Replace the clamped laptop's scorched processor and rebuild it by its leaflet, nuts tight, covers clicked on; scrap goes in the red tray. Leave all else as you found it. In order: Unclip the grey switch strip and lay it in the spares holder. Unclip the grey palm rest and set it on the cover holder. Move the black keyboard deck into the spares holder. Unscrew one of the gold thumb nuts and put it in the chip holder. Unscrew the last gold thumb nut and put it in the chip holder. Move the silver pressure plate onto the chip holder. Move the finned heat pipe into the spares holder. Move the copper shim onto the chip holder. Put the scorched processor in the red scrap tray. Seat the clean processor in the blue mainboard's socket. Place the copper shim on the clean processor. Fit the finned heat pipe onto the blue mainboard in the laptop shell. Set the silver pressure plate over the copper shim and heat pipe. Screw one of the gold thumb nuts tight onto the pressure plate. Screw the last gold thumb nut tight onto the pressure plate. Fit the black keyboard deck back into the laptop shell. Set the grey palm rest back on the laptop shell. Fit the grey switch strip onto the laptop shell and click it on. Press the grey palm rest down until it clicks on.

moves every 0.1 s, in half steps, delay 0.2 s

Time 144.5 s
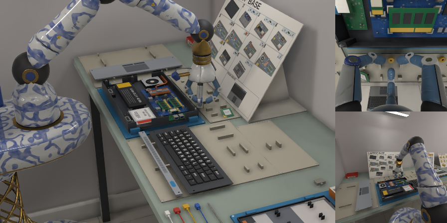C527 R516702660500600500519500598027t500478632i519511633m481511633e445604652

R439470537500474500500
R428490545500468500500
R423496546499466502500
R423498546499466502500
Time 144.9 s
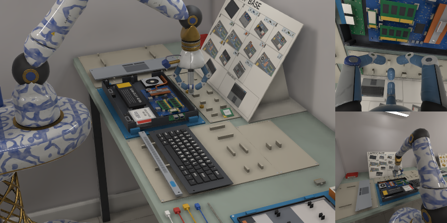C527 R505694666501600500504500600027t500478632i519511633m481511633e436596653

R423498546499468502500
R428500545499470502500
R436500537501474503500
R455506527502480501500
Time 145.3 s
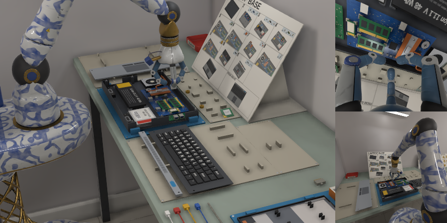C527 R489694676501600500480501598027t500478632i519511633m481511633e425589654

R475516514
R490518506499496502500
hold
hold
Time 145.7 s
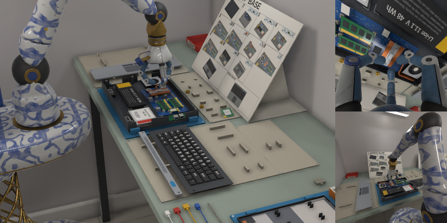C527 R481696680501600500468500595027t500478632i519511633m481511633e420587654

hold
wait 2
R499510497
R499520497
R499520497
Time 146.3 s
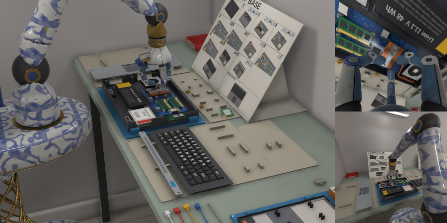C527 R481696681500600500468500595027t500478632i519511633m481511633e421587655

R501514498
R500508500
hold
hold
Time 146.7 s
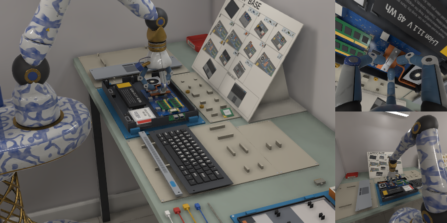C527 R480700680500600499468500595027t500478632i519511633m481511633e423588655

hold
Rt500505501i495497500m504497500
hold
Rt500505500m505497500
Rt500504500i495497500m505498500
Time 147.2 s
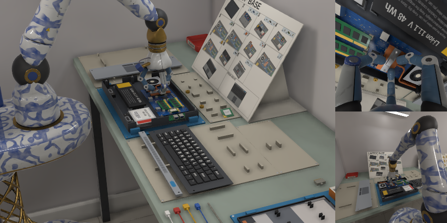C527 R480701680500600500468500595027t500479632i519511633m481511633e423588655

Rt500500499i499499499m501500499
Rt500501498i497498497m503498497
Rt500502497i496498496m504498496
Rt500503498i496498498m504498498
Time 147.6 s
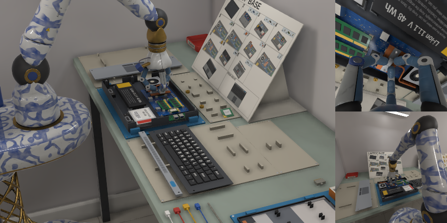C527 R480701680500600500468500595015t500484633i513508633m487508633e423588655

Rt500503499i496497498m504497498
hold
Rm505497497
hold
Ri495497497
R500496500
R500492500
R501482498
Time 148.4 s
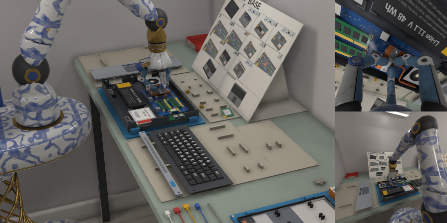C527 R480701680500600499468500595014t500484632i513507632m487507632e423588655

R501470498
R517468511
R547478530
R571490545
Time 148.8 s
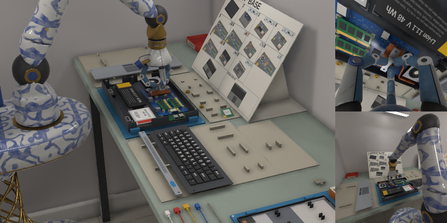C527 R480697680500600500468500595014t500484632i513507632m487507632e421587655

R580496551
R581500552
R583502553
R575510547
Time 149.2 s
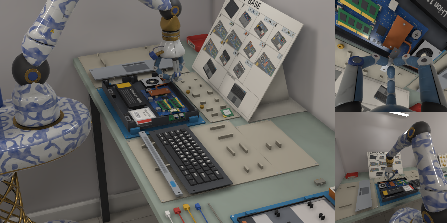C527 R494693688499600499468501595014t500484632i513507632m487507632e430593659

R559524539
R539532524504500497500
R519532512
R504522502
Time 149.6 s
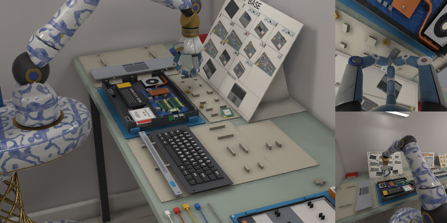C527 R509696698499600499468501595014t500484632i513507632m487507632e443605665

hold
R500502500
hold
hold
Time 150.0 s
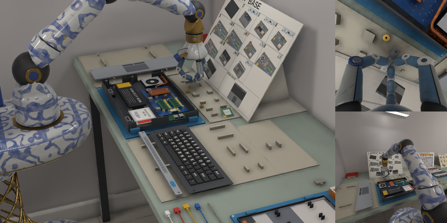C527 R512700700500600500467500595014t500484632i513507632m487507632e445608666

hold
R499508502
R498518504
R498518504
R499514502
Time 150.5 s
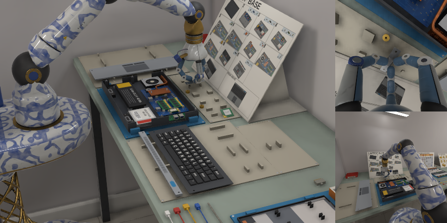C527 R512702700500600500467500595014t500484632i513507632m487507632e445608666

R500508500
hold
hold
Rt500502499i498498498m502498498
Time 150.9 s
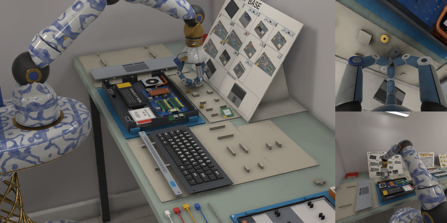C527 R512704701500600500467500595014t500484632i513507632m487507632e446609667

Rt500500501i499500500m501500500
Rt500499500i501500500m499501500
Rt500498500i502501500m498501500
Rt500497500i503501500m497501500
Rt500496500i503502500m497502500
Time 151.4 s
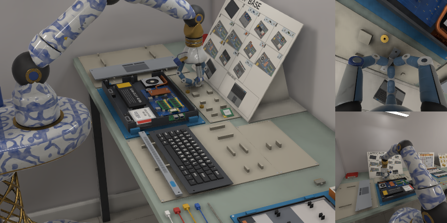C527 R512704700500600500467500595014t500484632i513507632m487508632e446609667

Rt500492500i508505500m493504500
Rt500487501i512507500m488507500
Rt500486505i514508505m486508505
Rt500490505
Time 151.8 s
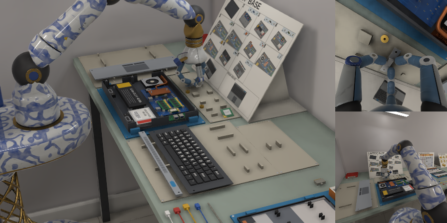C527 R512704700500600500467500595024t500479632i517510632m483510632e446609667

Rt500495503
hold
hold
hold
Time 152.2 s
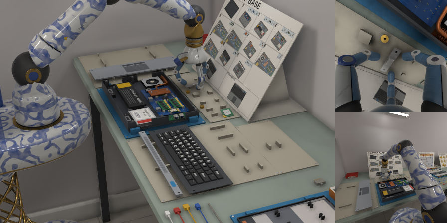C527 R512704700500600500467500595055t500464637i530518637m470517637e446609667

R500488500
R500468500
R491454496500514500500
R474450485499540502500
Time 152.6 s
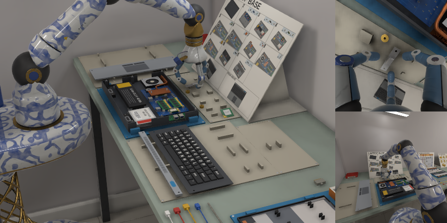C527 R512703700500600500467500595055t500464637i530518637m469518637e446609667

R459460475499564502500
R449480468498578499500
R446494464497584501500
R445498463499586502500e452466503
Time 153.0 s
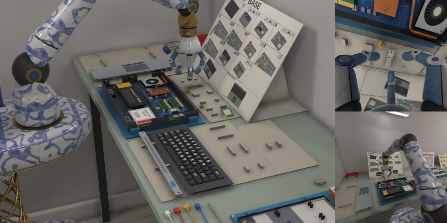C527 R505694697500600500502500600055t500464637i531518637m469518637e439602665

R446500464499586502500
R444498465499588502500
R444498465499588502500
R444498465497586501500
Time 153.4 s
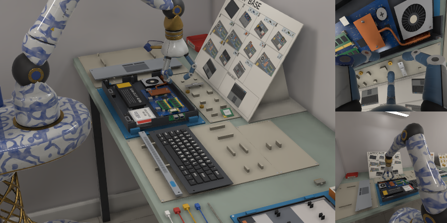C527 R493694689500600500562499579055t500464637i531518637m469518637e428593665

R449500468497582501500
R453502470500576500500
R465510476500556500500
R482520487499530502500
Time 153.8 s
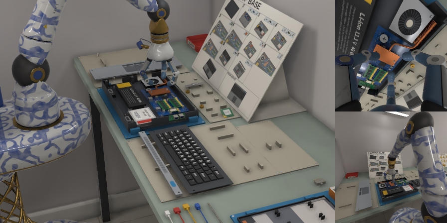C527 R482694682501600500596499527055t500464637i531518637m469518637e418588663

R493522496
R498512499499502502500
hold
hold
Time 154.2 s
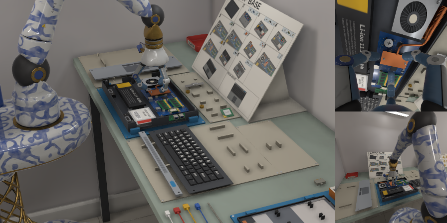C527 R478697679500600500600500507055t500464637i531518637m469518637e416586662

hold
hold
R500510500
R500518500
R500520500
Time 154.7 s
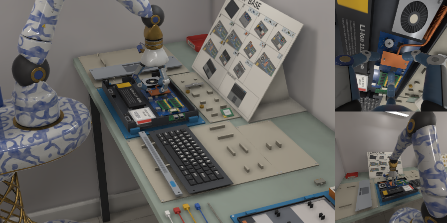C527 R478698679500600500600500507055t500464637i531518637m469518637e416587663

R500516500
hold
R500502500
hold
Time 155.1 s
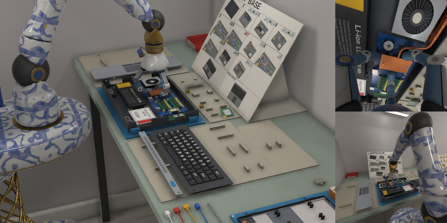C527 R478702679499600500600501507055t500464637i531518637m469518637e418588664

hold
Rt500505496i496498496m504498496
hold
Rm504498496
Ri502501501m503498498
Rm504498499
